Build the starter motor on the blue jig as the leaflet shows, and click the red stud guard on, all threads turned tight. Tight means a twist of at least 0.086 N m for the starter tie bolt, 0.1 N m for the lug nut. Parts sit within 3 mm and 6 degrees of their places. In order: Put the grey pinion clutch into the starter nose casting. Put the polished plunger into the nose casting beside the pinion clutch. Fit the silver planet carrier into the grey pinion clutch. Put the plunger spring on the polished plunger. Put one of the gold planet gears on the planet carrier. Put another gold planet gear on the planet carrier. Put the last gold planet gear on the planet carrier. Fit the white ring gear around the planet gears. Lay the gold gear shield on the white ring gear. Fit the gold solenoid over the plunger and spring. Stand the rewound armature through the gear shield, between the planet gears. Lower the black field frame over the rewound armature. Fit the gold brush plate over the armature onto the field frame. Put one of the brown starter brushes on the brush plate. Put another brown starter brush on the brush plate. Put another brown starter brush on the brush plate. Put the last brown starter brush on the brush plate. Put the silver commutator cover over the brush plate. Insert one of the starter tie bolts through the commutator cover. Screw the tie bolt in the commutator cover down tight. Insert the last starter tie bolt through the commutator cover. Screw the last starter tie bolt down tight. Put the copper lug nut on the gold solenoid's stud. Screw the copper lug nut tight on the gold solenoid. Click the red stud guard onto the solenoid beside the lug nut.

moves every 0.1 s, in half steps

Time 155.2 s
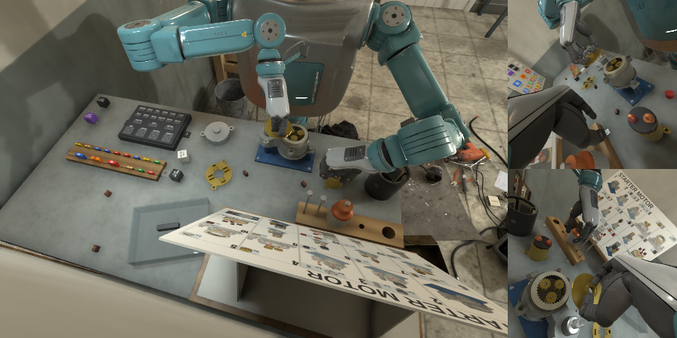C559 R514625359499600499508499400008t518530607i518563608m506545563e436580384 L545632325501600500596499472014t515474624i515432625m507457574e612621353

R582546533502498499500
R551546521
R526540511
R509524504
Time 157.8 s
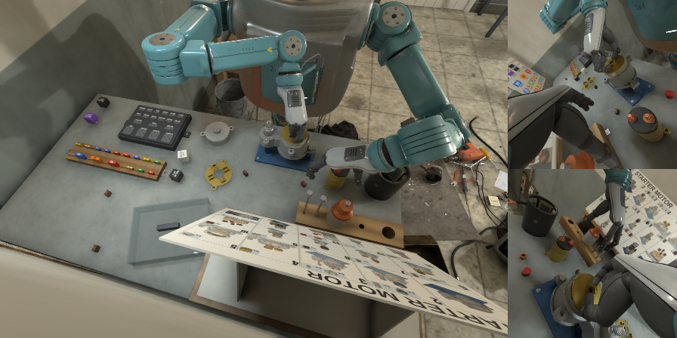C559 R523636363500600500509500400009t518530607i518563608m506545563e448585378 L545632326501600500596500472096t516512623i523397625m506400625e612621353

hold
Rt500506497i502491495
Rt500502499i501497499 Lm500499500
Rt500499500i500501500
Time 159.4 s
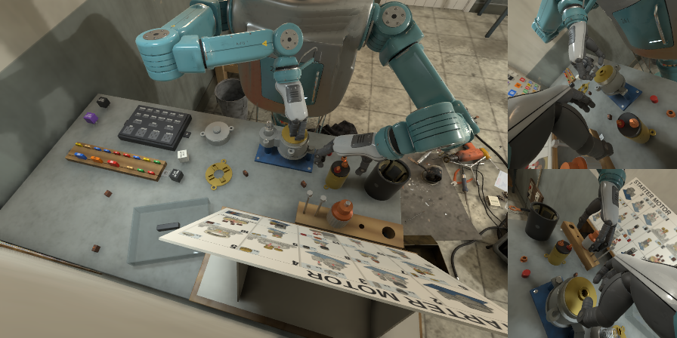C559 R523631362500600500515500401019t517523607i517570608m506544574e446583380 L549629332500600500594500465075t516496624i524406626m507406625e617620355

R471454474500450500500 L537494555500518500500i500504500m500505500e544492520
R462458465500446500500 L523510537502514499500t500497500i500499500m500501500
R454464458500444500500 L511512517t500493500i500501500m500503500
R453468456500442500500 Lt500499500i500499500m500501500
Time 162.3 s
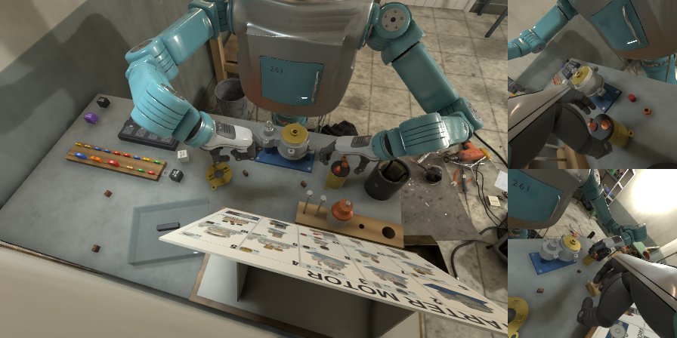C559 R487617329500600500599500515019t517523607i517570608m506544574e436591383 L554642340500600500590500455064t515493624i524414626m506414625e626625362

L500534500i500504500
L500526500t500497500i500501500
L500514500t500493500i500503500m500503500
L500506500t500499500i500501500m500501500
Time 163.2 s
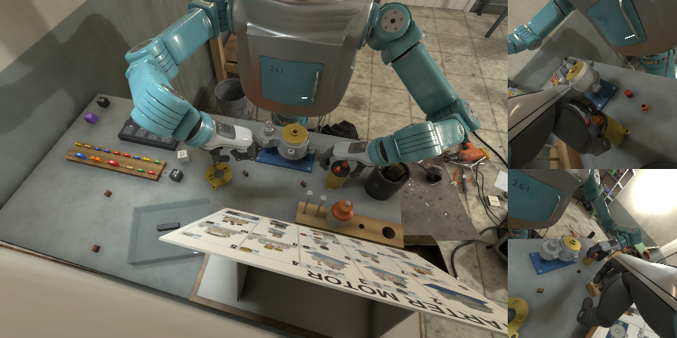C559 R487617329500600500599500515019t517523607i517570608m506544574e436591383 L554647340500600500590500456055t515488624i524418626m506419625e627627364

Lt500495500m500505500
Lt500495500i500505500m500505500
Lt500501500i500505500m500505500
Li500506500m500501500
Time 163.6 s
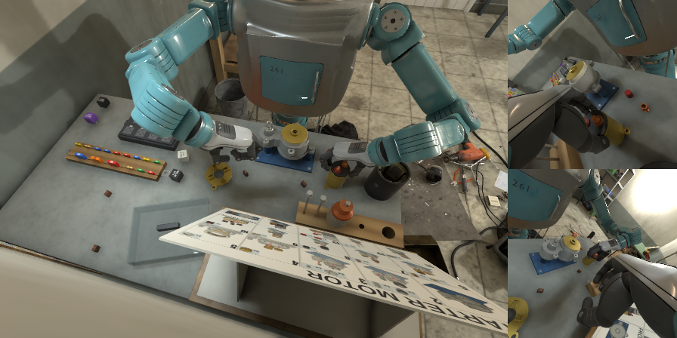C559 R487617329500600500599500515019t517523607i517570608m506544574e436591383 L554647340500600500590500456048t515486624i524423626m506423626e627627364

Lt500495499i500503499m500502499
Lt501481498i499507499m500507498
Lt502470493i499512497m500513496
Lt502468492i498515497m500515496
Lt502468491i498517496m499517495
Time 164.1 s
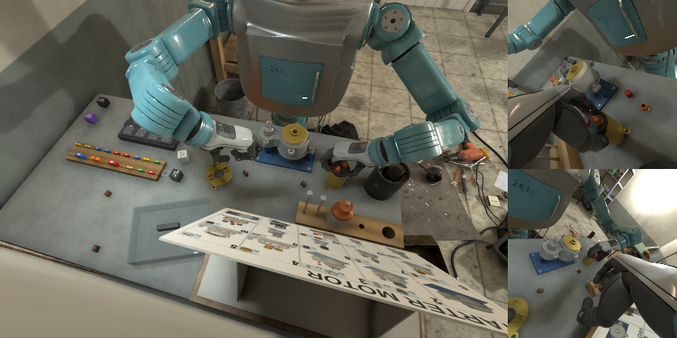C559 R487617329500600500599500515019t517523607i517570608m506544574e436591383 L554647340500600500590500456044t515483624i524424625m506424625e627627364

hold
L498496501
L498480501500498500500
L498460501500494500500
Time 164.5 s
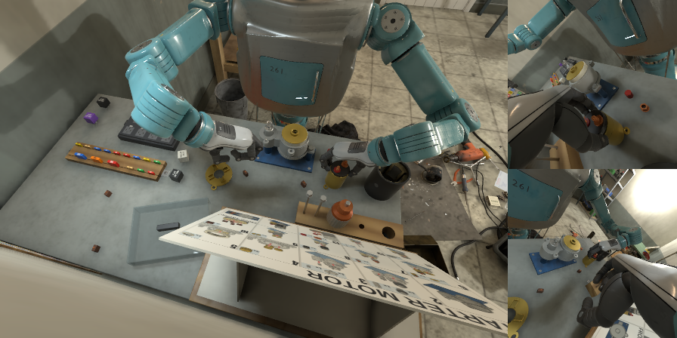C559 R487617329500600500599500515019t517523607i517570608m506544574e436591383 L554647340500600500590500456044t515483624i524424625m505424625e627627364

L491426505500486500500
L479398513500476500500
L458382523500470500500
L438384533500466500500
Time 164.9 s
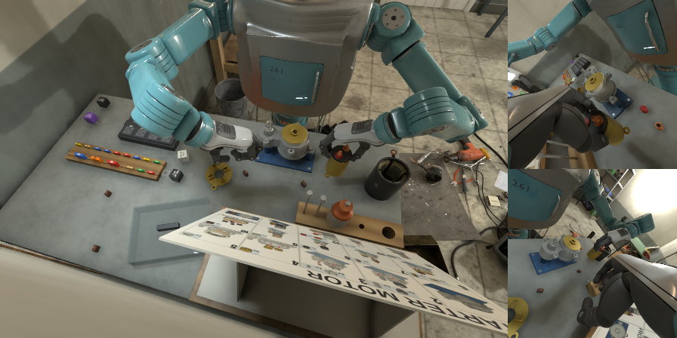C559 R487617329500600500599500515019t517523607i517570608m506544574e436591383 L551631342500600500594500467044t515483624i524424625m505424625e624620358

L418396546500466500500
L406412554501464502500
L397430561501464502500
L389446565501464502500
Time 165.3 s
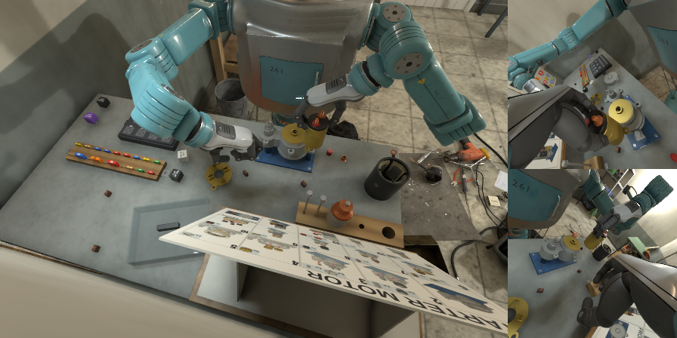C559 R487617329500600500599500515019t517523607i517570608m506544574e436591383 L534611352500600500600500491044t515483624i524424625m505424625e608609348

L383464566501464502500
L387484564501466502500
L410516552501472502500
L441540534501478502500
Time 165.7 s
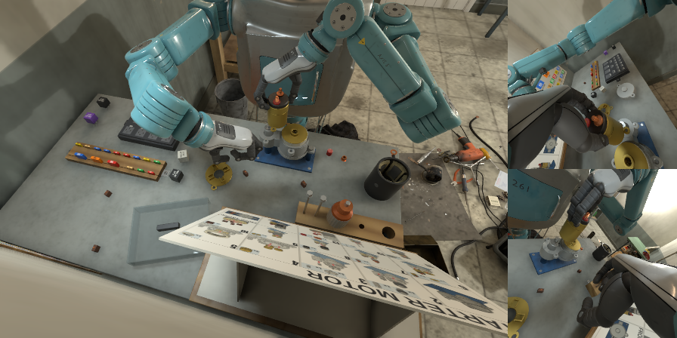C559 R487617329500600500599500515019t517523607i517570608m506544574e436591383 L511606365501600499599499515043t515483624i524424625m505424625e587599344

L471544514
L491534505
L500518500
hold
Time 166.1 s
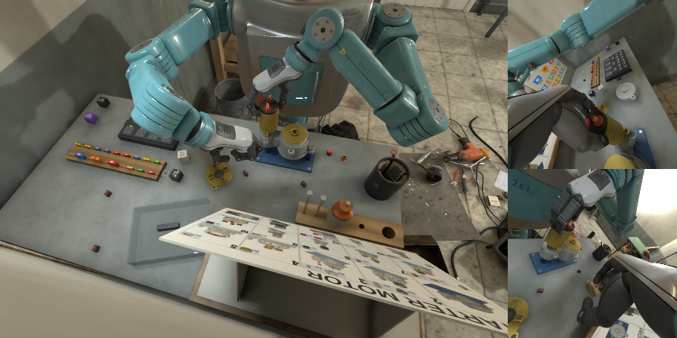C559 R487617329500600500599500515019t517523607i517570608m506544574e436591383 L506615368500600500597500523044t515483624i524424625m505424625e585603344

hold
hold
L500496500500498500500
L500498500
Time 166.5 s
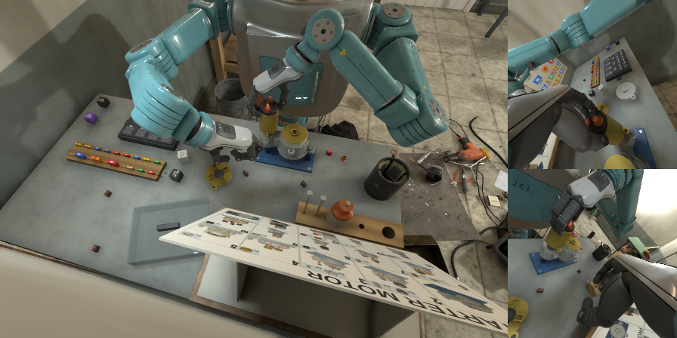C559 R487617329500600500599500515019t517523607i517570608m506544574e436591383 L506615368500600500597500523044t515483624i524424625m505424625e585604344

L500500500502500499500
L501502502502500499500
hold
L500500500
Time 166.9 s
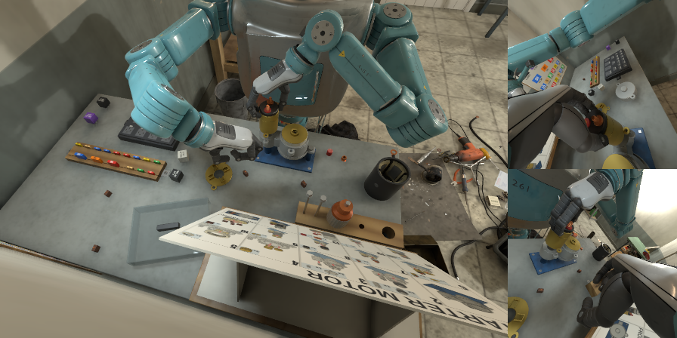C559 R487617329500600500599500515019t517523607i517570608m506544574e436591383 L506616368500600501597499523044t515483624i524424625m505424625e585604344

L500502500
L500502500
L500502500
L500504500
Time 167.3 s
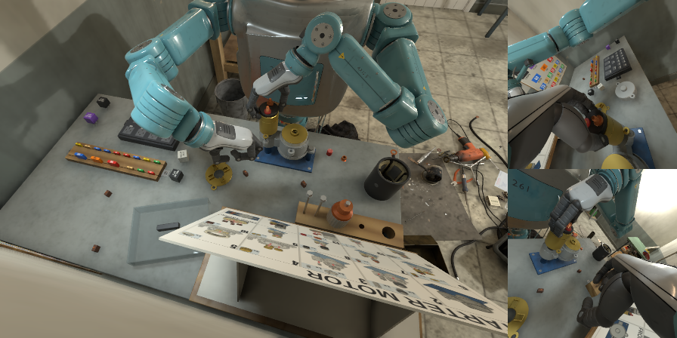C559 R487617329500600500599500515019t517523607i517570608m506544574e436591383 L506617368500600501597499523044t515483624i524424625m505424625e585605344

L500508500
L500508500
L500508500
L501508502
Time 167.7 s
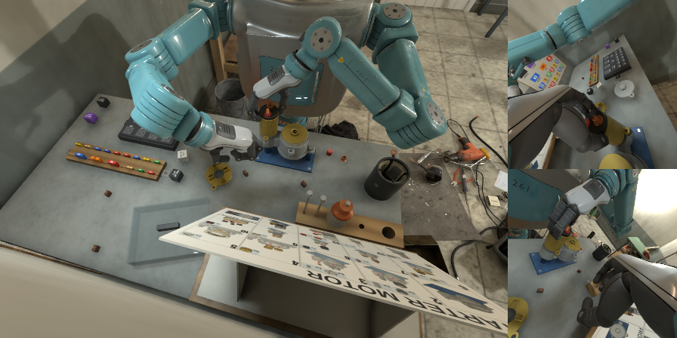C559 R487617329500600500599500515019t517523607i517570608m506544574e436591383 L506619368500600501597499523044t515483624i524424625m505424625e586606344

L500508500
L500506500
L500502500
L500500500
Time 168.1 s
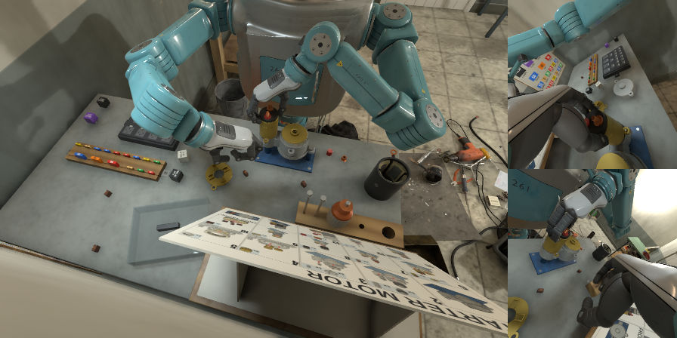C559 R487617329500600500599500515019t517523607i517570608m506544574e436591383 L506621368500600501597499523044t515483624i524424625m505424625e586608345

L500500500
hold
Lt501469491m501516495
hold
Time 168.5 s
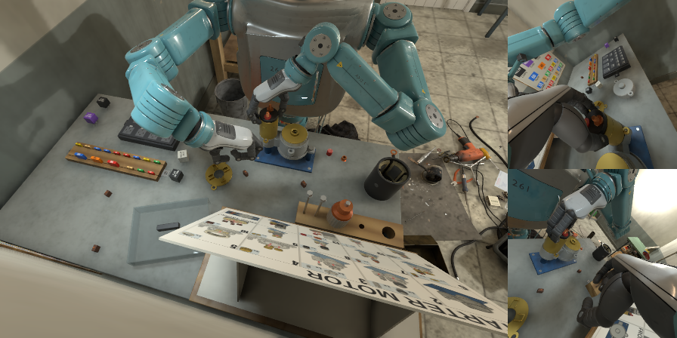C559 R487617329500600500599500515019t517523607i517570608m506544574e436591383 L506622368500600501597500523044t515483624i524424625m506424625e587608345

hold
L500500500t500483497i499509499m500508498
Lt500499500i499500500m499500500
Lt500501500i500499500m499499500
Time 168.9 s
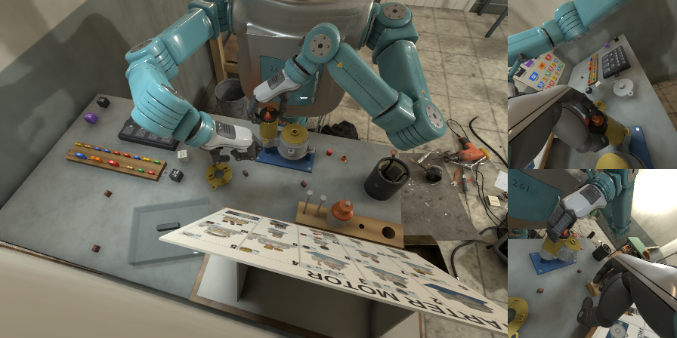C559 R487617329500600500599500515019t517523607i517570608m506544574e436591383 L506622368500600501597500523046t515485624i524424625m506423625e587608345

Lt500501500i500498500m500499500
Lt500501500i500498500m500498500
Lt500502500i500497500m500497500
Lt500508500i500492500m500492500
Lt500506500i500494500m500494500
Lt500503500i500497500
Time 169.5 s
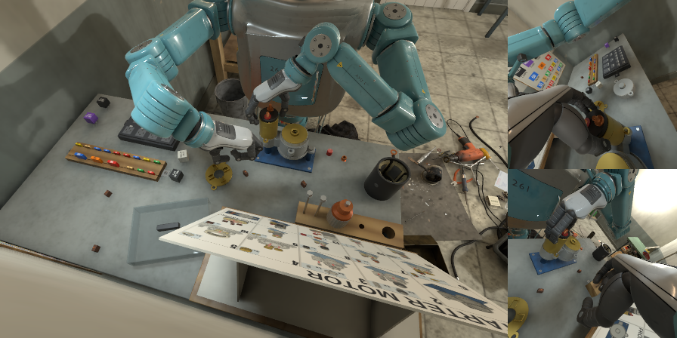C559 R487617329500600500599500515019t517523607i517570608m506544574e436591383 L506622368500600501597500523060t515492625i524416626m506416625e587608345

hold
L501492502t500499500m501500500
L501478502
L505454493500498500500t500495500i500505500m500505500
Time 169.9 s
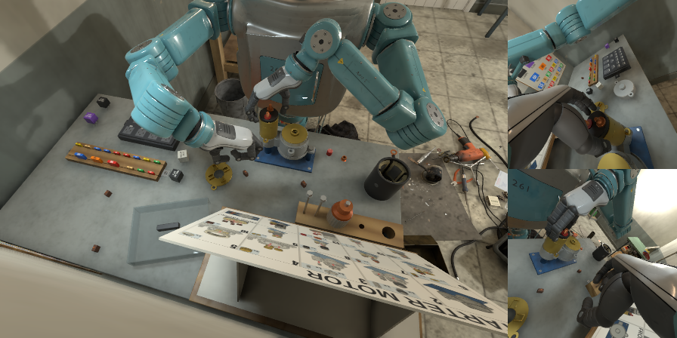C559 R487617329500600500599500515019t517523607i517570608m506544574e436591383 L506620368500600501597499523060t515491624i524416626m506415625e586607345

L515430477500496500500t500495500m500505500
L533426450500494500500t500495500i500505500m500505500
L555438418498492501500t500496500i500504500m500505500
L573460396498492501500t500496500
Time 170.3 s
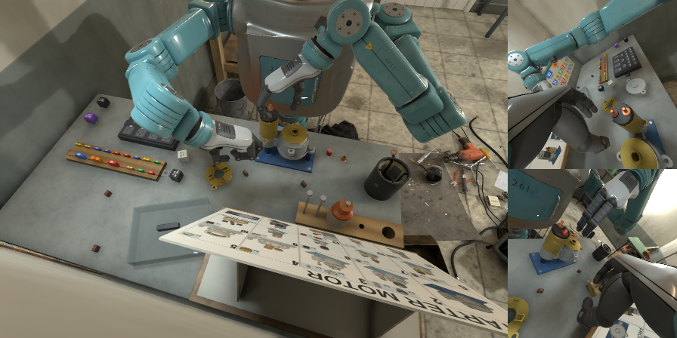C559 R487617329500600500599500515019t517523607i517570608m506544574e436591383 L514605356500600500596500528048t515485624i524422626m506422625e591600344

L579478386499492503500i500502500
L580494383501492502500t500488498i499507499m500506498
L580506383498490501500t500498500i500502500m500501500
L580514383498490501500t500501500i500499500m500499500
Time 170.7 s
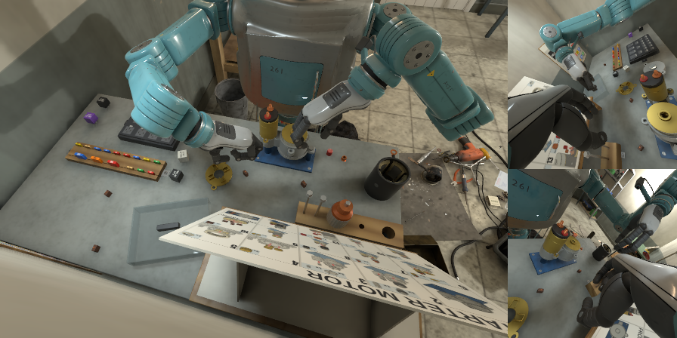C559 R487617329500600500599500515019t517523607i517570608m506544574e436591383 L531604331498600500594502534037t515479624i523426625m506426625e607602347

L579524386498492501500m500497501
L572530394498492501500
L563536408497492499500
L548540431497494499500t500501500
